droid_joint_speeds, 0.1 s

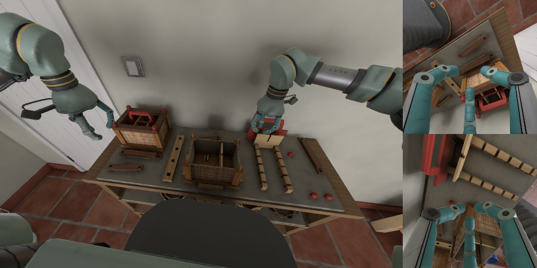R joints 103 34 -98 92 -114 109 30, 533 -176 191, 0 0 -100, -99 13 0, 20, tips 0 -18 147, 16 9 147, -15 9 147. L joints 102 72 -76 117 -131 144 81, 373 383 265, 0 -1 -100, 0 100 -1, 44, tips 0 30 146, 26 -15 146, -26 -15 147. Torso joints 382. Base. Camera 106 12 568, 69 9 -72, 13 -99 0

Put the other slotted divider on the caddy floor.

[-0.05, 0.07, 0.03, -0.45, -0.10, 0.13, 0.85, 0.86, 0.000, 0.000, 0.000, 0.000, 0.000, 0.000, 0.000, 0.000, 0.000, 0.00, 0.00, 0.00, 0.00, 0.00, 0.00, 0.00, 0.69, 0.000, 0.000, 0.000, 0.000, 0.000, 0.000, 0.000, 0.000, 0.000, 0.000, 0.000, 0.000, 0.00]
